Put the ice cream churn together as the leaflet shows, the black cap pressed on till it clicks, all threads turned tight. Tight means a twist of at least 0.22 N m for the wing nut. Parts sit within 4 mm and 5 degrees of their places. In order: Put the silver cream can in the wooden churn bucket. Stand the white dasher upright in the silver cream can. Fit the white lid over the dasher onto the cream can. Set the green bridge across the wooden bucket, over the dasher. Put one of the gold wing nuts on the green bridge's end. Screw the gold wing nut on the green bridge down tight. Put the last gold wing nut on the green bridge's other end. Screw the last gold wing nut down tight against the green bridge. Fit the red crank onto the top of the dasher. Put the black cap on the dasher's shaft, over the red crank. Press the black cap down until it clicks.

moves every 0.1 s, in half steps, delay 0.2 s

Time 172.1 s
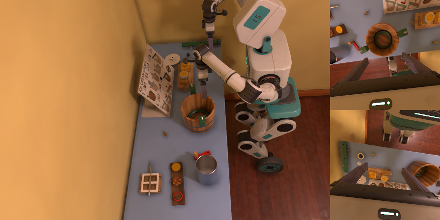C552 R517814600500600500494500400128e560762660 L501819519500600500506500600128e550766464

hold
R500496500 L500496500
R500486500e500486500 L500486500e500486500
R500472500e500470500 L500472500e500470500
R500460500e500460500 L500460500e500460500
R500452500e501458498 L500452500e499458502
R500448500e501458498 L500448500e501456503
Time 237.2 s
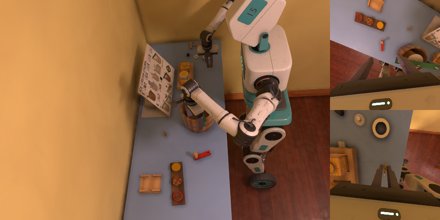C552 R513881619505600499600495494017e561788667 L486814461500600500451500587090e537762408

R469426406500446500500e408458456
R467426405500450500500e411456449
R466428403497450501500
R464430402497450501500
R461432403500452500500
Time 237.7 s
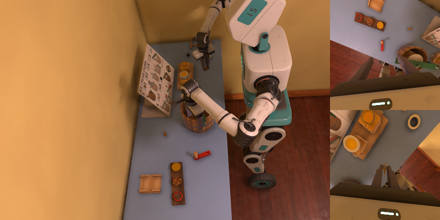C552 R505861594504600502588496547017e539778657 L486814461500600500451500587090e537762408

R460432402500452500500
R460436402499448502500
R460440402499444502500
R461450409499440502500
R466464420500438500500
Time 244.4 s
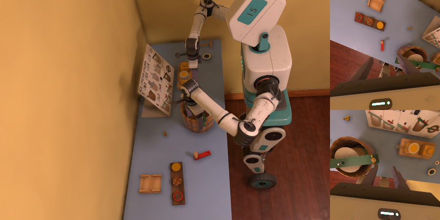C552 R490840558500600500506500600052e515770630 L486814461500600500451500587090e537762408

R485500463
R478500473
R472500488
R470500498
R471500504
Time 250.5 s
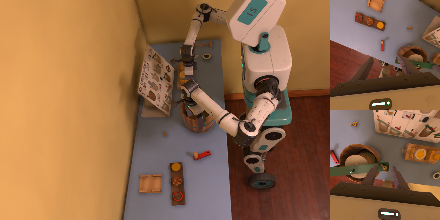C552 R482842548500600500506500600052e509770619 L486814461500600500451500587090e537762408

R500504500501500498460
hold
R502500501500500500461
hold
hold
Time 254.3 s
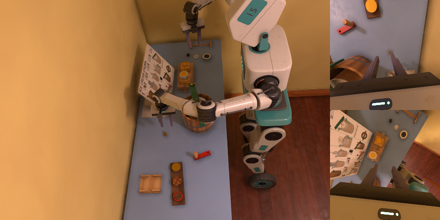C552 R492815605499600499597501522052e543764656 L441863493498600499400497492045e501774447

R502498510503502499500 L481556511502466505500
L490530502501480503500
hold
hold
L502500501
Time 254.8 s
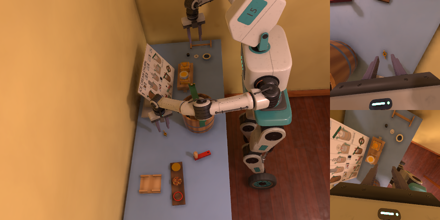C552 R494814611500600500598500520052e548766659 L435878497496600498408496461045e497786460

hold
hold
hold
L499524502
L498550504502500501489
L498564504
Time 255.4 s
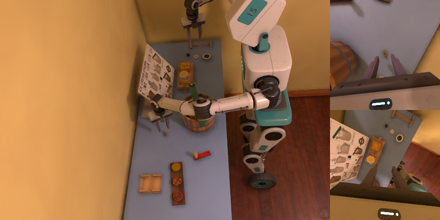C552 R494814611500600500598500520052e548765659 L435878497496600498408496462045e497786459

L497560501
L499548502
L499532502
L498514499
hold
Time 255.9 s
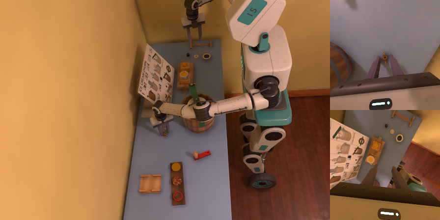C552 R494814611500600500598500520052e548765659 L435893497496600499408496462034e497796463

hold
L500500500500500500466
hold
hold
hold
hold
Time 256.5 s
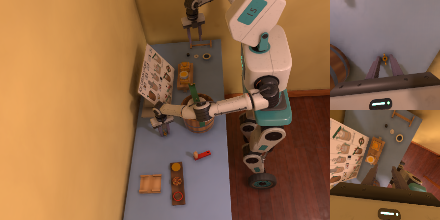C552 R494814611500600500598500520052e548766659 L435895497496600499408496462034e497797464

hold
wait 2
L500484500
L500466500500502500500
L506450496500508500500
L519440494500514500500
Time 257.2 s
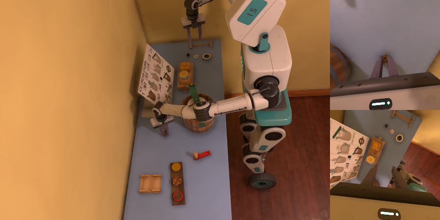C552 R494814611500600500598500520052e548766659 L435893497496600499408496462017e497796464

L533428487498522499500
L549420482499528497500
L559418480499530497500e524428434
L567418478499528497500
L572418476499528497500
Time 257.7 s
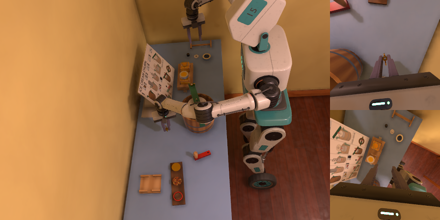C552 R494814611500600500598500520052e548766659 L441876495495600499403495477017e499782451

L576418478500528496500
L580420478500526496500
L585422478499528497500
L591424478499530497500
L595426480499532497500e558466442
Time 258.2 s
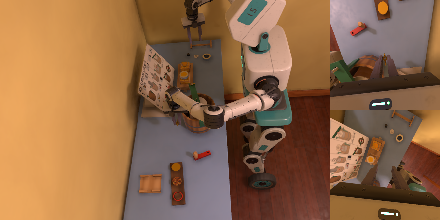C552 R494814611500600500598500520052e548766659 L461854489495600500400495503017e510766433

L595436480501534498500e557474448
L591448483499536497500
L573474487500526496500
L551498492500514496500
L524506496499506497500
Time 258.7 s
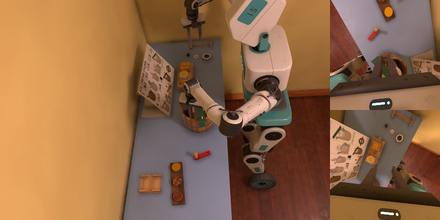C552 R494814611500600500598500520052e548765659 L486836484495600501406495533017e525759418

L507502499
hold
hold
hold
L505504512
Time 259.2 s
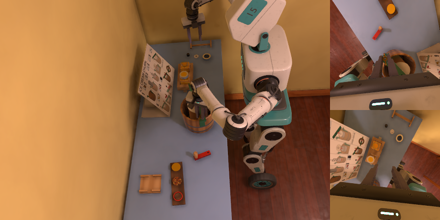C552 R494814611500600500598500520052e548765659 L493835483497600501408496540017e528760415

L509506522
L509512522
L505516516
R500500500 L503516508503500499500
L501512503
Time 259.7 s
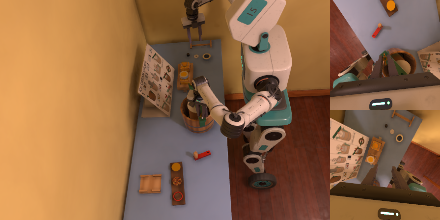C552 R494814611500600500598500520052e548765659 L494837487497600501408496540017e526759417

L500510500
L500508500
L500506500
hold
hold
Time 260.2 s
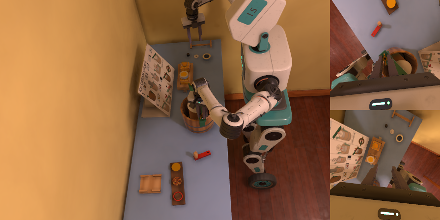C552 R494814611500600500598500520052e548765659 L494840487497600502408496539017e525761417

hold
L500506500
L500512500499500502535
L500510500
hold
L500502500
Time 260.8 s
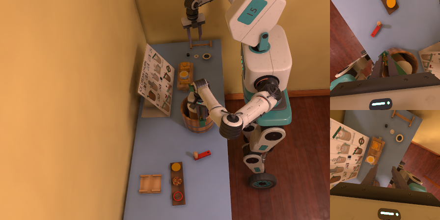C552 R494814611500600500598500520052e548765659 L494842487496600502408496539017e524761417

hold
hold
L496498496
L470490480498500495500e501494503
L444482470497500492500
L447486485
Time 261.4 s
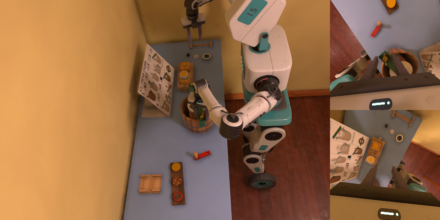C552 R494814611500600500598500520052e548765659 L494842487496600502408496539052e524762417

L465496507
L471500521
L471500526
L483500530
L498500530
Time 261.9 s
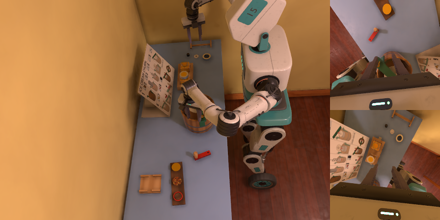C552 R494814611500600500598500520052e548765659 L483840485500600501408500540052e521761421

L508500529
L517500529
L530500538
L544500542
L541500521e501486507
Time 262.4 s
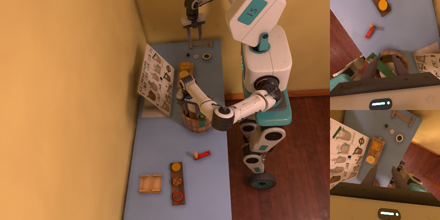C552 R494814611500600500598500520052e548765659 L482840493500600500408500540052e517760427

L532500494
L529500479
L527500473
L517500470
L504500470
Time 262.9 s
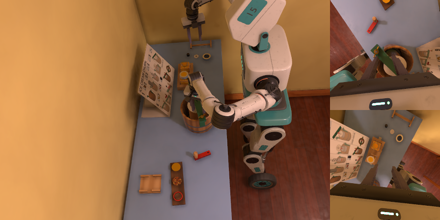C552 R494814611500600500598500520052e548765659 L492840496499600501408499540051e518757426

L492502471
L483502471
L468502462
L456500458
L460500478
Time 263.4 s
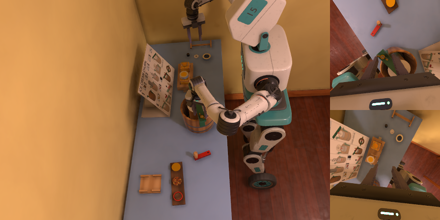C552 R494814611500600500598500520052e548765659 L492840488500600501408499539052e522760420

L468500506
L470500523
L472500529e477488533
L483500530
L496498530
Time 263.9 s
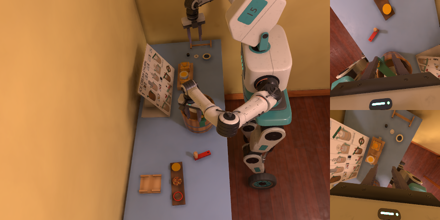C552 R494814611500600500598500520052e548765659 L483840485500600501408500540052e521761421

L508500529
L517500529
L532500538
L544500542
L541500521
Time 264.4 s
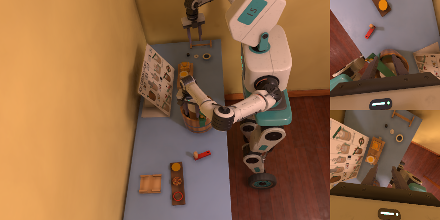C552 R494814611500600500598500520052e548765659 L482840492500600500408500540052e517759427

L532500494
L529500479
L527500473
L517500470
L504500470
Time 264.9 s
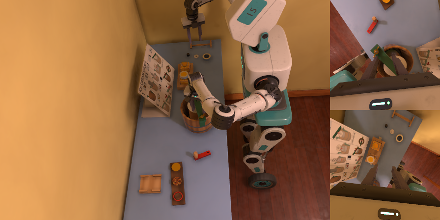C552 R494814611500600500598500520052e548765659 L492840496499600501408499540051e518758426

L492502471e514500485
L486502475
L490500484
hold
hold
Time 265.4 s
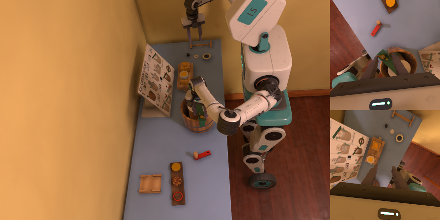C552 R494814611500600500598500520052e548765659 L493840489500600501408499539052e522759420

hold
hold
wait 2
L497500501
hold
L497500501
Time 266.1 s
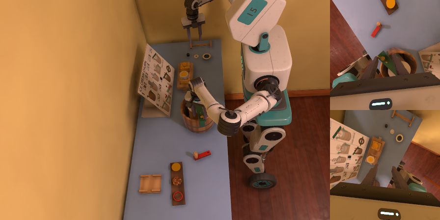C552 R494814611500600500598500520052e548765659 L492840488500600501408500539052e523759420

hold
hold
L477500479
L456500462498500499500
L459500475
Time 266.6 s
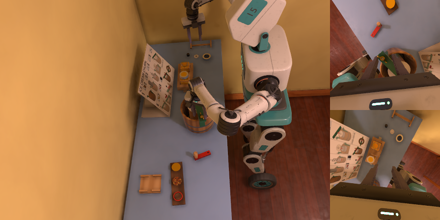C552 R494814611500600500598500520052e548765659 L492840488500600501408500540052e523759420

L470500503
L471500521499502502500
L472500529
L483500530
L499500529
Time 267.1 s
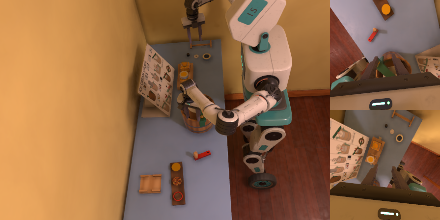C552 R494814611500600500598500520052e548765659 L482840486500600500408500540052e520761422

L509500527
L517500529
L530500538
L544500542e494482521
L541500521
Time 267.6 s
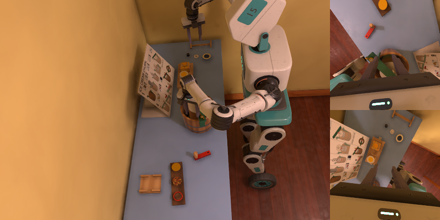C552 R494814611500600500598500520052e548765659 L483840494500600500408500540052e516760427

L532500494
L529500479
L527502473
L517502470
L504500470
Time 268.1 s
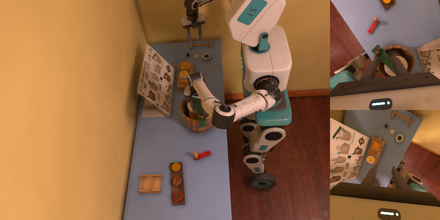C552 R494814611500600500598500520052e548765659 L492840495500600500408500540051e518757427

L492500471
L483500471
L467500463
L456500458
L460502478
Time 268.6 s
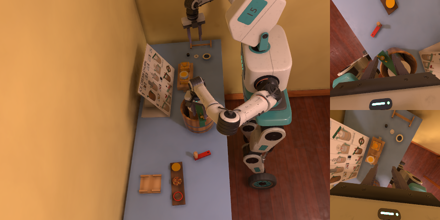C552 R494814611500600500598500520052e548765659 L491840488500600500408500540052e522760421

L469502504
L470500523
L472500529e478488531
L483500530
L498500530
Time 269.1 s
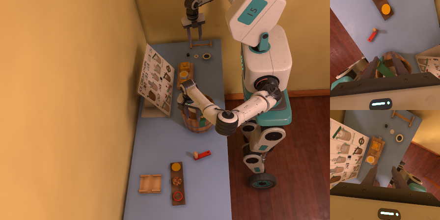C552 R494814611500600500598500520052e548765659 L482841486501600500408501540052e520761422

L508500529
L517500529
L530500538
L544500542
L541500521
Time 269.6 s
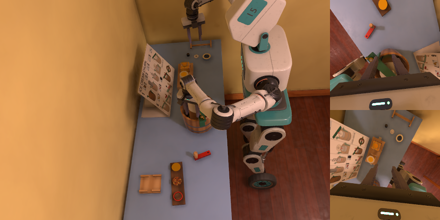C552 R494814611500600500598500520052e548765659 L483841494500600500408500540052e516759428

L532500494
L529500479
L527500473
L519500471
L504500470
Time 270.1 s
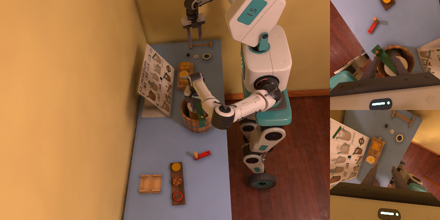C552 R494814611500600500598500520052e548766659 L492841495500600500408500540051e517758427

L492500471e515500483
L488500474
L498502481
L512504490
L513502497
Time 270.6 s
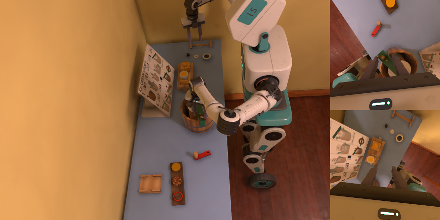C552 R494814611500600500598500520052e548765659 L492841488500600500408500540052e522759421

hold
hold
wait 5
L500502500
hold
hold
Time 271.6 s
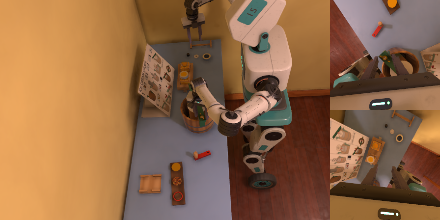C552 R494814611500600500598500520052e548765659 L494841487500600500408500540052e523760420

hold
L501508498
L503516499500498500460
L502512501500498500460
L500504500500500500460
hold
